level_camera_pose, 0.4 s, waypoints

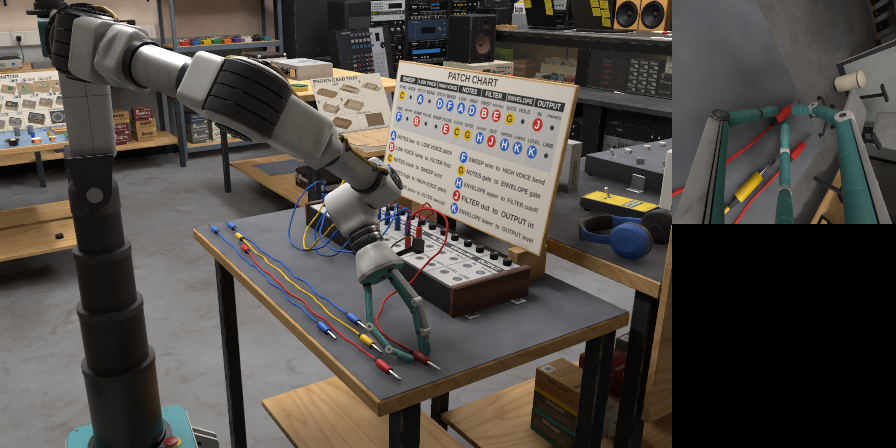R 129 591 1000, 38 73 -56, -52 -34 -79, 23, tips 0 -17 199, 16 10 200, -15 11 199. Base. Camera 607, -1 34 94, 100 2 0
R532648500538573444448466421023t500500500i500500500m500500500 B500500500

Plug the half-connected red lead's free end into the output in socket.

R532649500538573443449466421012t500505501i492495500m505495500
